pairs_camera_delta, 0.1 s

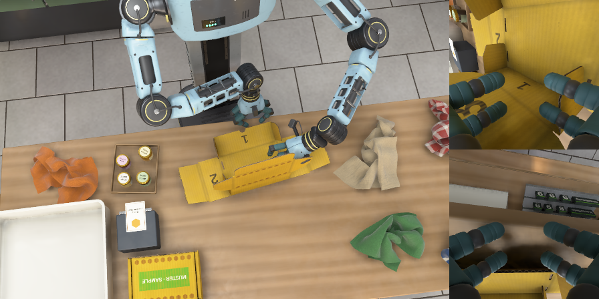R 96 -98 1521, 9 55 83, 96 -27 7, 36, tips 19 -26 110, 19 26 111, -19 26 111, -19 -27 111. L 154 39 1391, -70 43 57, 66 6 75, 36, tips 18 26 111, 19 -26 111, -19 -26 111, -19 24 110. Base. Camera 1411, -2 -33 -94

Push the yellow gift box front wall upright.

R: position x=+0 y=+4 z=+1 grip=+1 thumb thumb_x=+0 thumb_y=-1 thumb_z=+0 index index_x=+0 index_y=+0 index_z=+0 middle middle_x=+0 middle_y=+1 middle_z=+0 ring ring_x=+0 ring_y=+0 ring_z=+0 | L: position x=-1 y=+1 z=+3 rotation rx=+0.3 ry=-0.6 rz=+0.2 grip=+1 thumb thumb_x=+0 thumb_y=+0 thumb_z=+0 index index_x=+0 index_y=+0 index_z=+0 middle middle_x=+0 middle_y=+0 middle_z=+0 ring ring_x=+0 ring_y=+8 ring_z=+4 | base forward=+0 left=+0 turn_left=+0.0
